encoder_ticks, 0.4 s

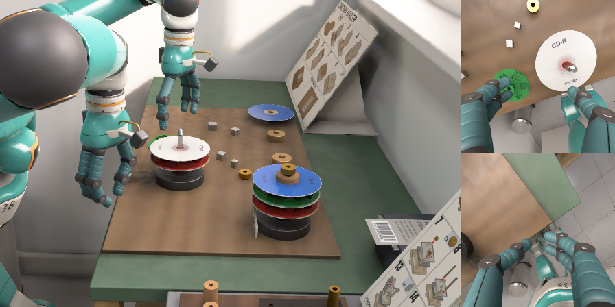R joints 143 60 -91 134 -69 74 39, 333 -69 98, 0 0 -100, -49 -87 0, 19, tips 0 -19 145, 12 18 147, -12 17 147. L joints 121 87 -70 128 -69 93 -40, 400 219 130, -1 0 -100, -34 -94 1, 90, tips 0 57 145, 12 -50 146, -12 -50 146. Torso joints 352. Base. Camera 571 -882 567, -5 90 -43, 100 7 5
3669,2725,1012,3568,1264,2890,2488,19,0,-19,145,12,18,147,-12,17,147,3423,3033,1252,3501,1260,3104,1597,90,0,57,145,12,-50,146,-12,-50,146,352,0,0,2048

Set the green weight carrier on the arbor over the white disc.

3669,2725,1012,3567,1264,2890,2488,19,0,-18,145,12,18,147,-12,17,147,3311,3199,1240,3563,1202,3031,1427,60,0,44,145,12,-31,146,-12,-30,146,352,0,0,2048
